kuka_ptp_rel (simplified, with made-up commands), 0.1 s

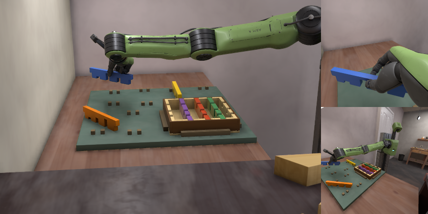R joints 30 75 33 -106 138, 128 -833 125, -28 -53 -80, -95 25 16, 0, tips 22 38 125, 21 62 125, 6 43 74, -10 41 66. Torso joints 567. Base. Camera 1511 -131 483, -89 -34 -30, -35 94 -1

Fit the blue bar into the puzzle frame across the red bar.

PTP_REL {A1 -0.01, A2 0.00, A3 -0.10, A4 0.08, A5 0.00}
GRIP(0.0)
SET_torso({t1 9.0})
